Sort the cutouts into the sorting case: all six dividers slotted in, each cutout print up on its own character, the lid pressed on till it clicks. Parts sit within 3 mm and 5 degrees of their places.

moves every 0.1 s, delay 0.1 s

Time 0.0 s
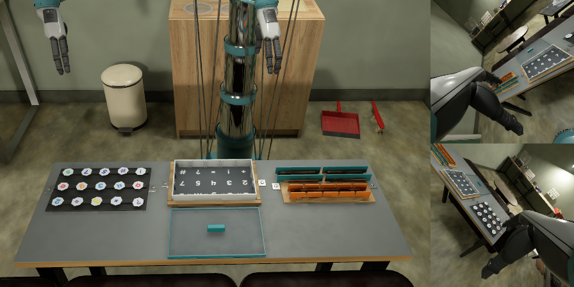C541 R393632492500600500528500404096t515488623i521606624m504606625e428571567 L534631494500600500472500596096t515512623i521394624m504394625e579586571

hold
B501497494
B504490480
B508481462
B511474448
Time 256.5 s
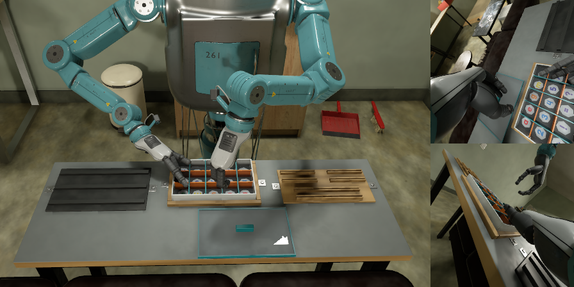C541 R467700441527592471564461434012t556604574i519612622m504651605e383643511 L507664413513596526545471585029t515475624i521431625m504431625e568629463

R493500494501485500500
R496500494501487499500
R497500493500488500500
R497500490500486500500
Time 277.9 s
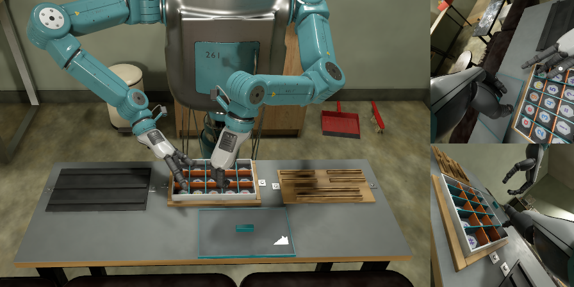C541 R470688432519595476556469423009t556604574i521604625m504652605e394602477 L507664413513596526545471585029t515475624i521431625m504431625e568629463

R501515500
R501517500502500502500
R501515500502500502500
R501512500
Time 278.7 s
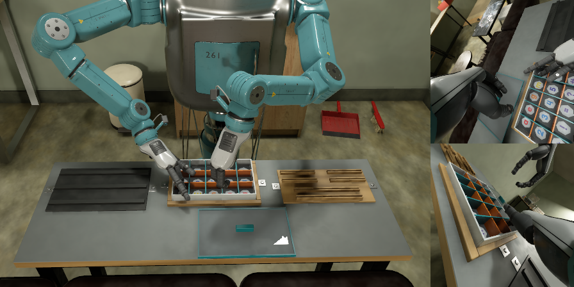C541 R470696432517596479560473425009t556604574i521605625m504652604e396607475 L507664413513596526545471584029t515475624i521431625m504431625e568629463

R491500489500483500500
R494500489500483500500
R497500490500483500500
R497501493501483500500i499501499
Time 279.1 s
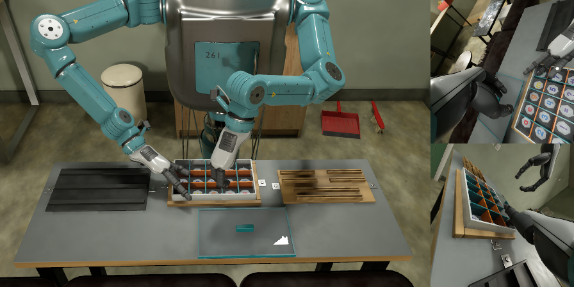C541 R467696428522596483577473442009t556604574i521605625m504652604e391611480 L507664413513596526545471585029t515475624i521431625m504431625e568629463

R496500495500484500500
R497497498500490500500
R499492500
R500483500i501501500
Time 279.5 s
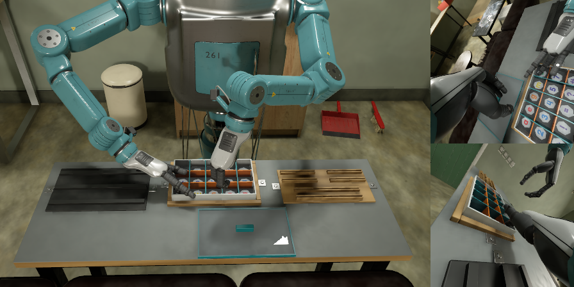C541 R465696426525596488587473459008t556604574i520603625m504652604e389619483 L507664413513596526545471584029t515475624i521431625m504431625e568629463

R500477503
R500480517i501501500
R500487532i500502499
R499494541i500502499
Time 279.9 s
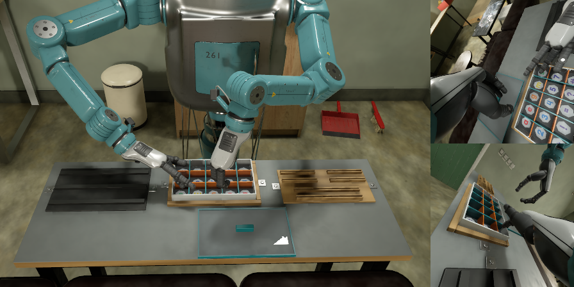C541 R465688429524596488587473459008t556604574i521603625m504652604e387613485 L507664413513596526545471584029t515475624i521431625m504431625e568629463

R498499542
R499501535i500499500
R500501526i500499501
R500500515
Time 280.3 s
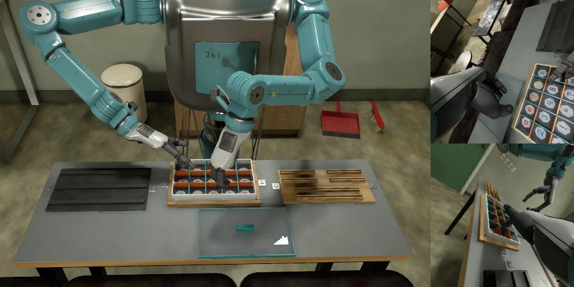C541 R464687445525596488587473459009t556604574i521604624m504652604e383606491 L507664413513596526545471584029t515475624i521431625m504431625e568629463

Ri500499500
Ri500499500
hold
Ri500499500m500501498
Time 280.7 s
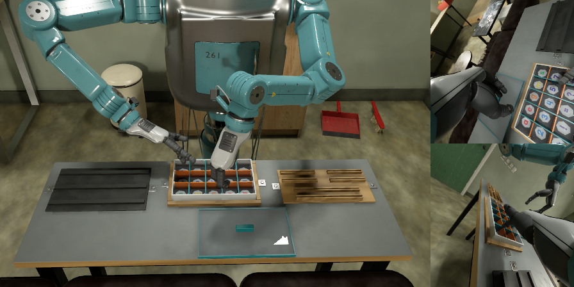C541 R464687449525596488587473459008t556604574i521603625m504652604e382604492 L507664413513596526545471584029t515475624i521431625m504431625e568629463

R500505500
R501512499501500502500
R501516499502500503500i500499500
R501516498
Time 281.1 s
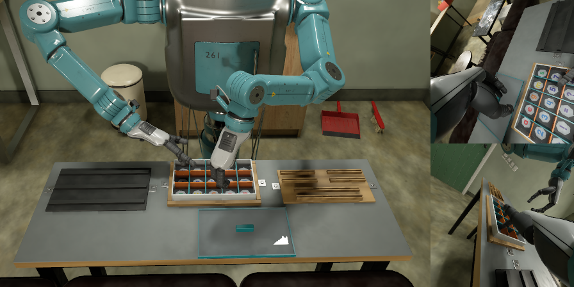C541 R465690449523597489588475459006t556604574i521601625m504650606e383605491 L507664413513596526545471585029t515475624i521431625m504431625e568629463

R500514499501500502500
R500510500i500499501
R499506500
R498503501
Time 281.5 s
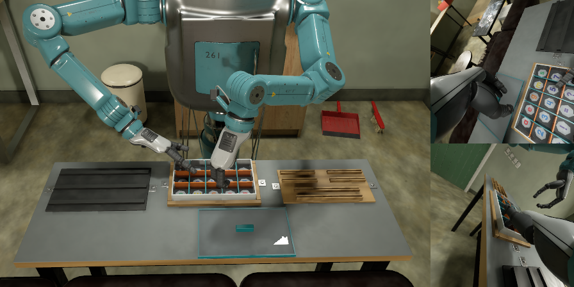C541 R465695448521597491588477459006t556604574i521601625m504650606e386606487 L507664413513596526545471584029t515475624i521431625m504431625e568629463

R497500501
R498496501i500499500
R499488500
R500480500
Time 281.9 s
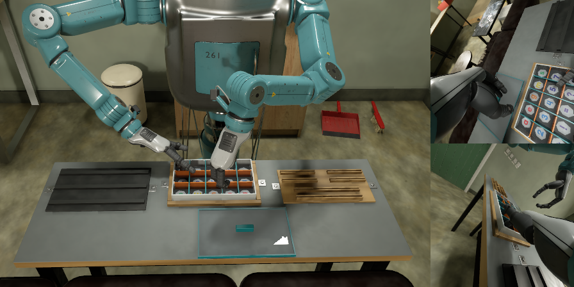C541 R464694449521597491588477459006t556604574i521600626m504650606e385607488 L507664413513596526545471584029t515475624i521431625m504431625e568629463

R494477498i500499500e490493516
R482479494e479513534
R468485490e477525542
R463490490i500499500
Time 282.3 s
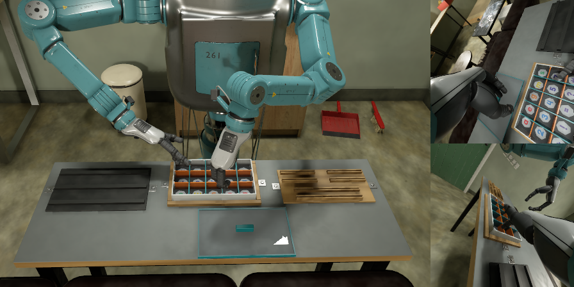C541 R459685447520597491588477459005t556604574i521599626m504650606e381605495 L507664413513596526545471584029t515475624i521431625m504431625e568630463

R466494491
R473496492i500499500
R482498495i500499500
R492499497
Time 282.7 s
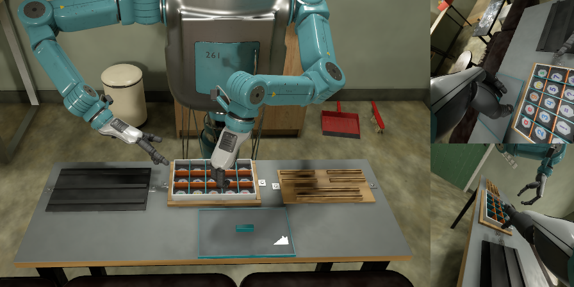C541 R446683443521597490588477459005t556604574i521598626m504650606e375611506 L507664413513596526545471585029t515475624i521431625m504431625e568629463

Ri500499500
hold
Ri500499500
R500499500 L500501499
R497494500501504501500i500499500 L503504495498497500500
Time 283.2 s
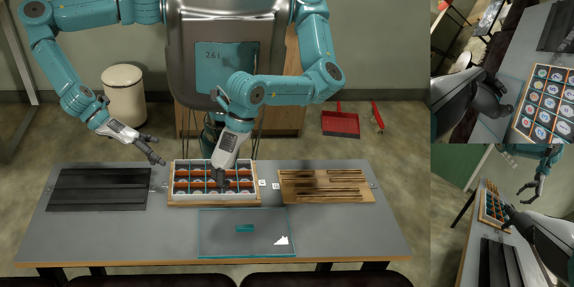C541 R445683443521597491588477459004t556604574i521597626m504650606e375611507 L507664413513596526545471584029t515475624i521431625m504431625e568629463

R494489501502508503500 L506508491496493501500
R492483501503511504500i500499500 L510513486493488502500
R490479501504513505500 L511516482492485502500
R489477501505515506500i500499500 L512518481491485502500
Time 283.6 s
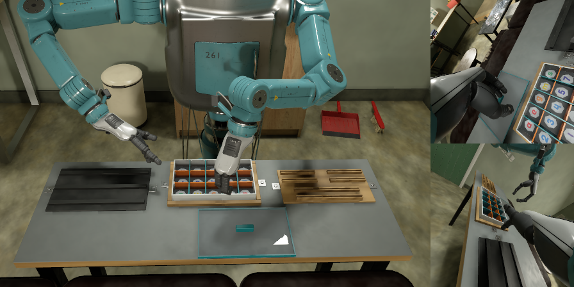C541 R443679443516598491585481450003t556604574i521595626m504650606e374609511 L509667409510597522537476590029t515475624i521431625m504431625e569632464

R488476501505516506500 L512518480491485502500
R488476501505516506500i500499500 L513519481491484501500
R488477500505515505500 L513519481491484501500
R490480500504514505500i500499500 L511520482490484502500
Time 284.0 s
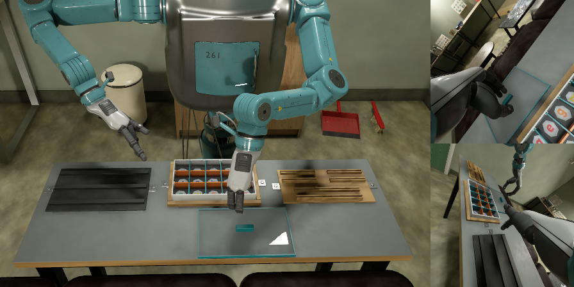C541 R437669444506600495573492432003t556604574i521594626m504650606e373608517 L514674401503599511516488598029t515475624i521431625m504431625e572636466

R492483500503512504500 L510522484491485502500
R495489500502507503500i500499500 L507525489495491501500
L503526494498497500500
Ri500499500 L501520498
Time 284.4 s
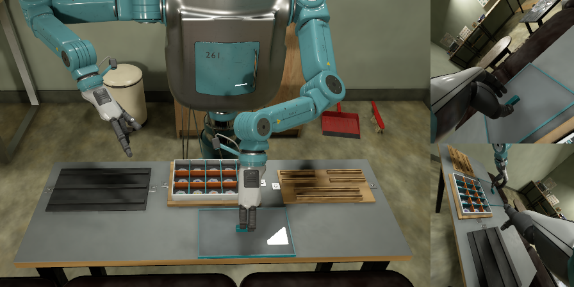C541 R434662444500600499561499420002t556604574i521593626m504650606e372608518 L518684394500600501496499600029t515475624i521431625m504431625e571641468

R500500500500500500500 L500514500
Ri500499500
Le502498499
Ri500499500 L500500500
